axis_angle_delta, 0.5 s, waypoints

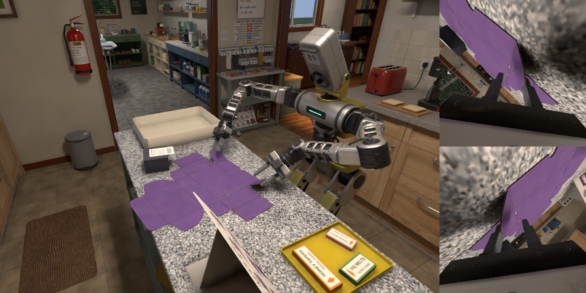R 520 -218 890, 63 49 -60, -14 84 53, 40. L 469 85 888, 76 -25 -60, -14 84 -53, 40. Base. Camera 1037 826 1529, -41 -78 -47, -89 46 -1

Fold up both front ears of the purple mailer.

right position: -0.5 2.8 0.7; rotation: 0.62 -0.32 0.72 0.1; gripper: 4.0
left position: 0.4 -2.5 0.6; rotation: -0.29 0.13 -0.95 0.1; gripper: 4.0
base: 0.0 0.0 0.0
